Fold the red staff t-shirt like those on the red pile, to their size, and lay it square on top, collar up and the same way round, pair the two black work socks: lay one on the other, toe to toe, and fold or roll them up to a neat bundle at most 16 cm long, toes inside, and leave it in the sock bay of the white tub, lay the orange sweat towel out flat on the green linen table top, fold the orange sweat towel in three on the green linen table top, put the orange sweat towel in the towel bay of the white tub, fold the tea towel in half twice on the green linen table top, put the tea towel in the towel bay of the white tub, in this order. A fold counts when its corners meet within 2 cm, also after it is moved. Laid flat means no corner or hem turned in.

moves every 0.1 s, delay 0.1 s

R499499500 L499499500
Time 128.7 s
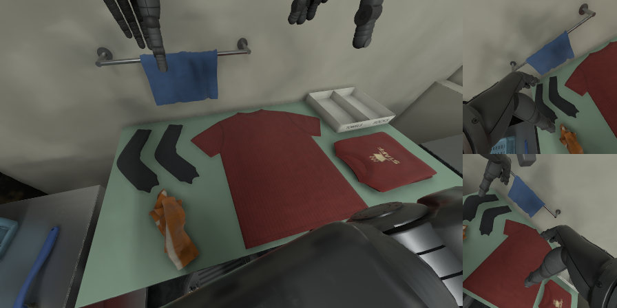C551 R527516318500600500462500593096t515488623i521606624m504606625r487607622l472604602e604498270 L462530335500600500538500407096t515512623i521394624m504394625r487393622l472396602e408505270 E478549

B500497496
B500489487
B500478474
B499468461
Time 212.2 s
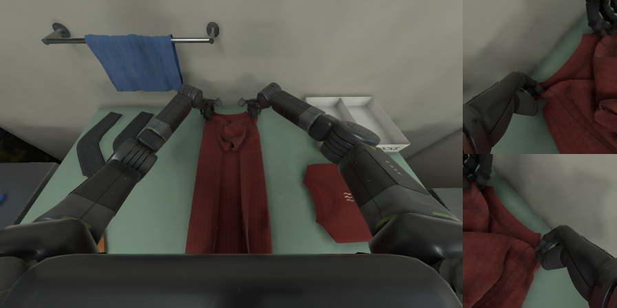C557 R522642399501600498477502597000t517546621i521558625m504556625r487552622l472553609e570582311 L468642399500600498476498403000t519456622i524442626m504443625r487449622l472447609e429595306 E500554

R501481487504500500500 L499482487504500501500
R501482488504501500500 L500482488504500500500
R500484490503500500500 L500485490503500500500
R500488492502500500500 L499489492502500500500
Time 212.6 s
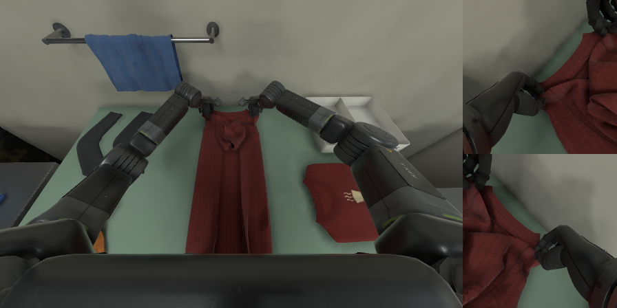C557 R522635395500600504477496597000t517546621i521558625m504556625r487552622l472553609e578581309 L468635395500600504476504403000t519456622i524442626m504443625r487450622l472448609e422597303 E500554

R500493495 L499493495501500500500
R500497497
hold
L500499499
hold
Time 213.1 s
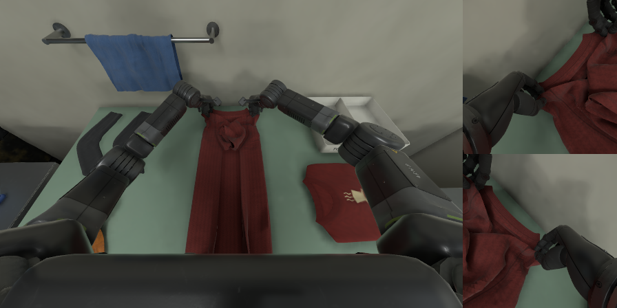C557 R522633393500600505477495597000t517546621i521558625m504556625r487552622l472553609e581581308 L468633394500600505476505403000t519456622i524442626m504443625r487450622l472448609e420598302 E500554

hold
R500496496 L500497496
R500493493501500500500 L499493493501500500500
R500488486502500500500 L499488486502500500500
R500483481503500500500 L499483480502500500500
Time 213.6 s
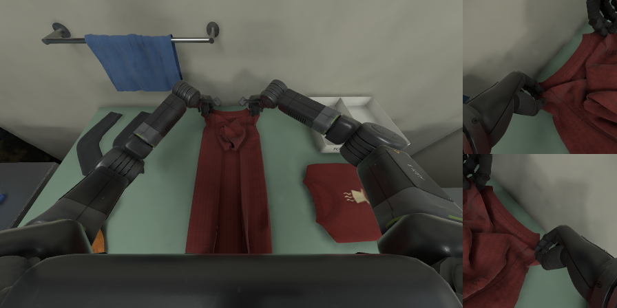C557 R522631392500600506477494597000t517546621i521558625m504556625r487552622l472553609e582581308 L468631392500600506476506403000t519456622i524442626m504443625r487450622l472448609e419598302 E500554

R499479476503500500500e518494493 L500479476503500500500
R499477474503500500500e518492493 L499477474503500500500
R500476473502500500500 L499476473503500500500
R500477472502500500500 L499477473502500500500
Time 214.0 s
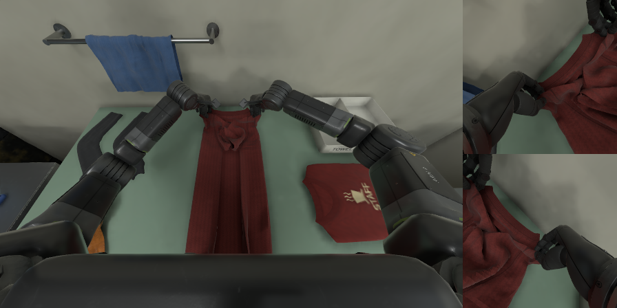C557 R522624384500599510477490597000t517546621i521558625m504556625r487552622l472553609e589579305 L468624384500599510476510403000t519456622i524442626m504443625r487450622l472448609e413600298 E500554

R499476473503500500500 L499477474502500500500
R499477473503500500500 L499476474503500500500
R500476474503500500500 L499476473503500500500
R500476474502500500500 L499476473503500500500
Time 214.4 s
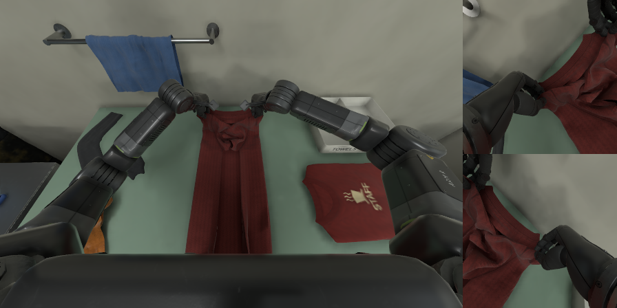C557 R522615374500599514477486596000t517546621i521558625m504556625r487552622l472553609e595577302 L468615374500599514476514404000t519456622i524442626m504443625r487450622l472448609e408600295 E500554

R500475474502500500500 L500475474
R499475473502500500500 L500475474502500500500
R499476474503500500500e510490497 L500476475502500500500
R500476474 L499476474503500501500
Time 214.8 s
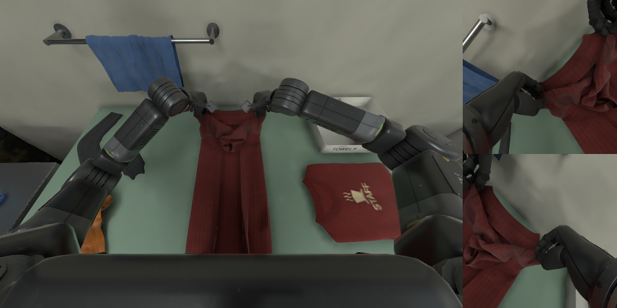C557 R522606364500598517477483596000t517546621i521558625m504556625r487552622l472553609e599575300 L468606364500598517476517404000t519456622i524442626m504443625r487450622l472448609e404600294 E500554

R500476474502500500500 L499475474e493493502
R500475474502500500500 L499475474502500500500e494491502
R500476474503500500500 L500476474502500500500
R500475474 L500476474502500500500
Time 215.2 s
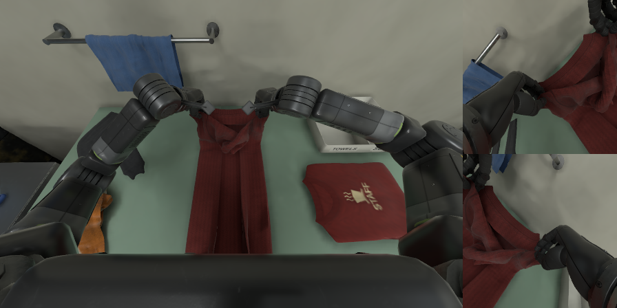C557 R522597354500598521477480595000t517546621i521558625m504556625r487552622l472553609e602571299 L467597355500598521476520405000t519456622i524442626m504443625r487450622l472448609e402598294 E500554

R499475474502500500500 L500475474502500500500
R499476474502500500500 L499475475502500500500
R500475474503500500500 L500475474503500500500
R500475474502500500500 L500475475e498483509
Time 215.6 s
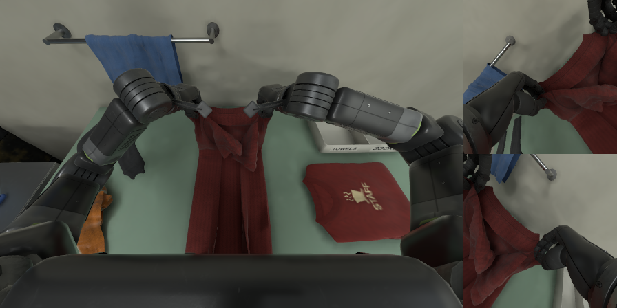C557 R522588345499597524477476594000t517546621i521558625m504556625r487552622l472553609e604567299 L467588345500597524476523406000t519456622i524442626m504443625r487450622l472448609e401595295 E500554

R500475474502500500500 L500475474502500500500e491473511
R500475475502500500500 L499475475502500501500e487465511
R500477476503500500500 L499477476502500500500e489465510
R499478478 L500478479502500500500e492468509
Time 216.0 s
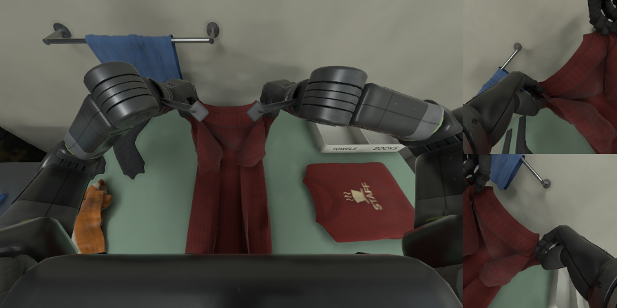C557 R522578336499596527477473594000t517546621i521558625m504556625r487552622l472553609e604563300 L467579336499596527476526407000t519456622i524442626m504443625r487450622l472448609e398586299 E500554

R499484483 L500484483e494476506
R500489490501500500500 L500489489501500500500e495483503
R500495495 L500494494
hold
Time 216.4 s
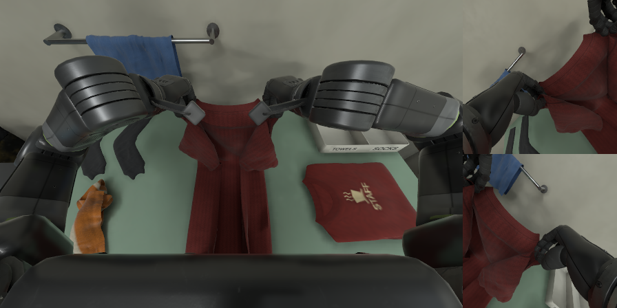C556 R522573330499596529477471593000t517546621i521558625m504556625r487552622l472553609e603559302 L467573331500596529476528407000t519456622i524442626m504443625r487450622l472448609e396577302 E500554

hold
hold
hold
hold
